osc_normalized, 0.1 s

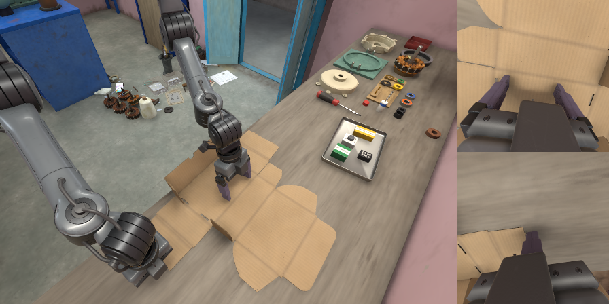R 617 -278 807, 0 0 -100, 7 -100 0, 0. L 599 35 798, 24 1 -97, 6 -100 0, 94. Base. Camera 827 -270 1409, -42 48 -77, 74 68 2

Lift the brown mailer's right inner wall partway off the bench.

[0.004, 0.012, -0.036, 0.000, 0.000, 0.000, 0.91, -0.008, -0.001, 0.000, 0.000, 0.000, 0.000, -1.00, 0.000, 0.000, 0.000]
